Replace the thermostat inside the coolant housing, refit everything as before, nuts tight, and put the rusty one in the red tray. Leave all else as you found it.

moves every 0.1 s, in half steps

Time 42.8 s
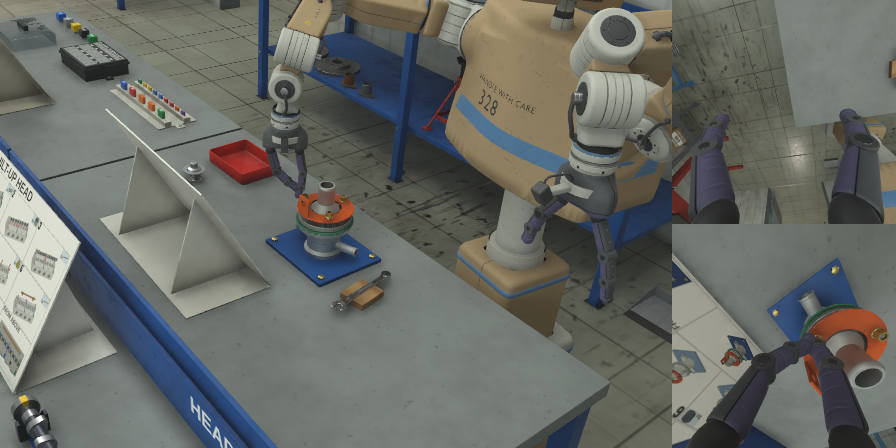C532 R484704605501600500600499501000t500524637i500530656e502612652 L586645463500600500450500586126t500575646i500426647e635572490

R513496476t500508493i500484498
R523496488t500509492i500488499
R528498502t500507494i500489500
R527498516
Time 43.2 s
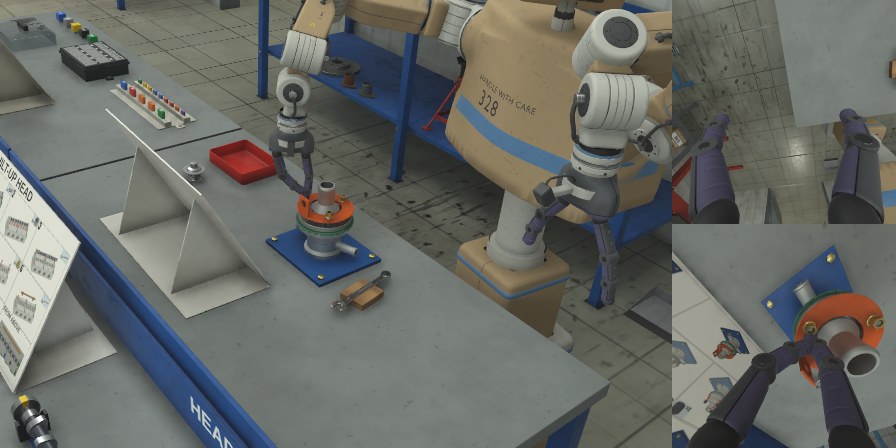C532 R488704602500600499600500501000t500525637i500533657e502612650 L586645463500600500450500586126t500575646i500426647e636572490

R517498526t500506494
R503498533i500483498
R488500528t500506495i500479497
R478498520i500476497
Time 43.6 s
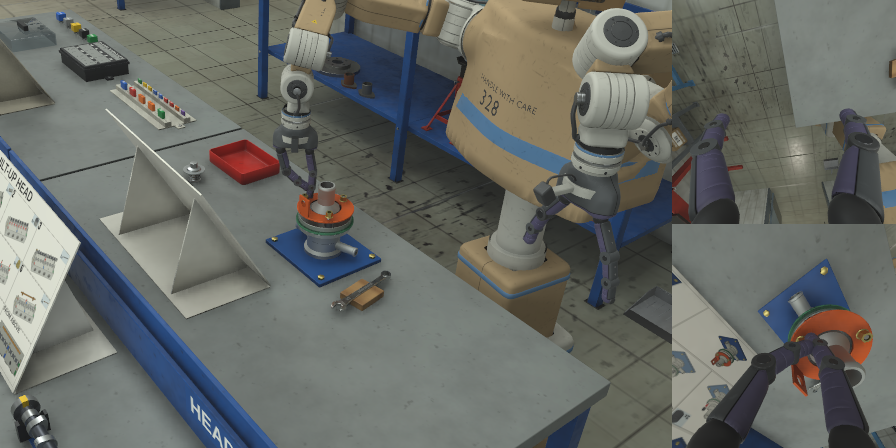C532 R488704607501600500600499501000t500526636i500534657e502612655 L587645463500600500450500586126t500575646i500426647e636572490

R473498505i500474496
R475496491t500506495i500473496
R486496479i500483498
R499498475t500509493i500488499
